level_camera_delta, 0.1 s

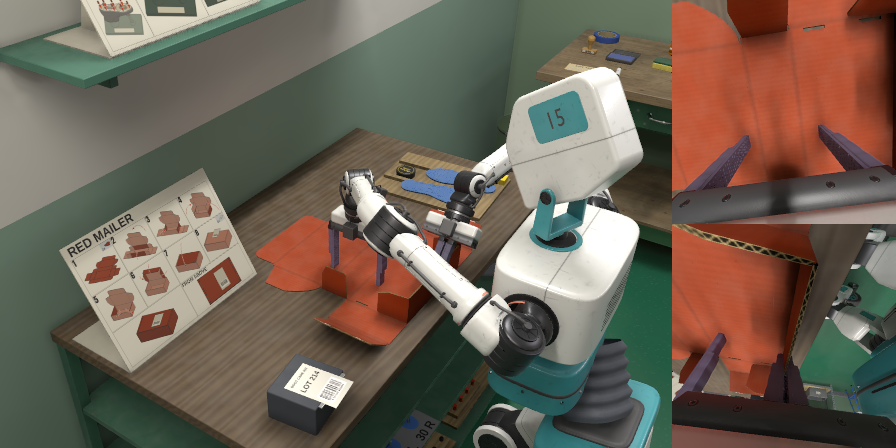R 221 1058 1351, -37 77 -52, 83 2 -56, 3. L 50 1091 1451, 0 100 0, 83 0 -56, 124. Base. Camera 1106, 0 55 84, 100 0 0

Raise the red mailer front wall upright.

R500506499498500499497 L499501497501500499501 B500500500
